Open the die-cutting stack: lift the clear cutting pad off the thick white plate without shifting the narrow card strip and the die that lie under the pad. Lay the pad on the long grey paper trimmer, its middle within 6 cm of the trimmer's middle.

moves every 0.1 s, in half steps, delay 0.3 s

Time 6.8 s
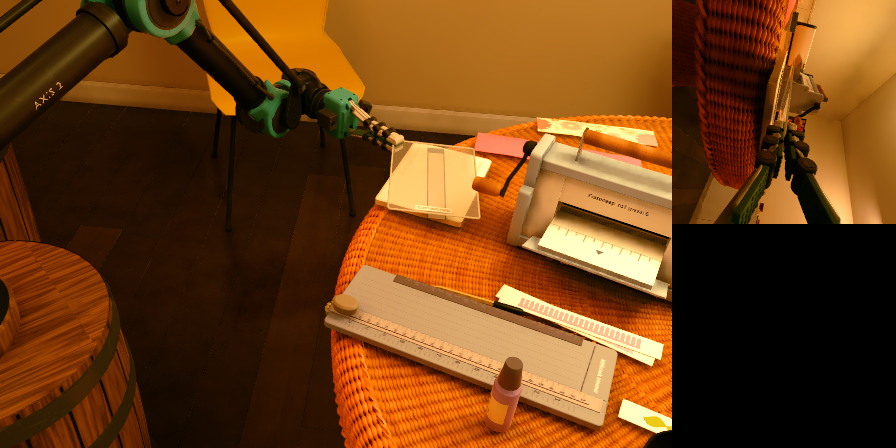C538 R530657519570501429501400500002

hold
hold
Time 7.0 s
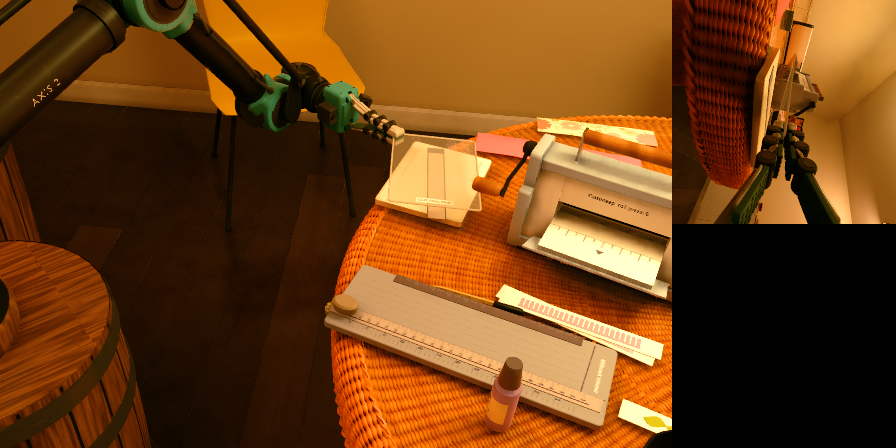C538 R530654519570500429500400500002

hold
hold
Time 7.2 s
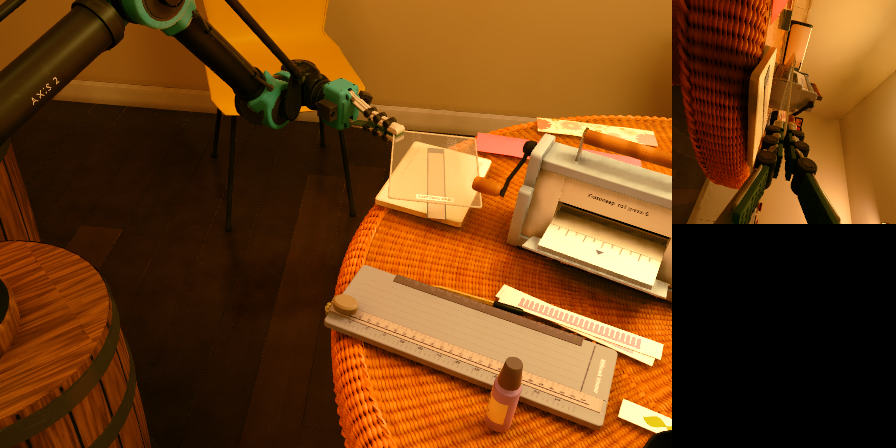C538 R530654519570500429500400500002

R498494498
hold
hold
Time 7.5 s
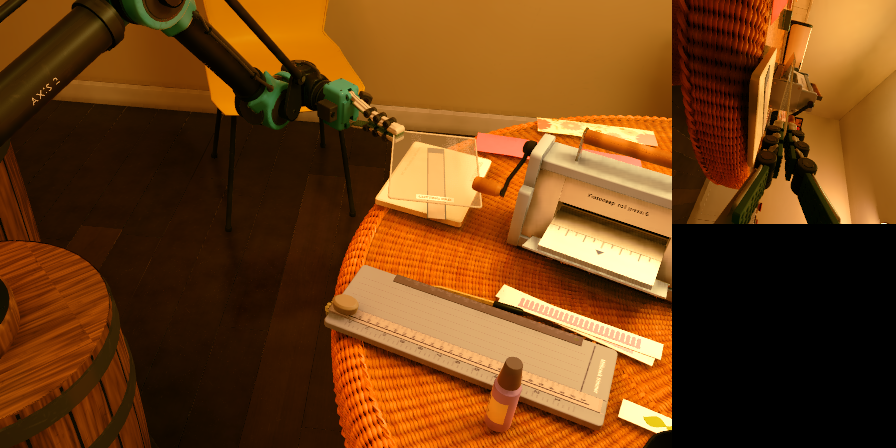C538 R530654519570500429500400500002

R496496498
R481496485
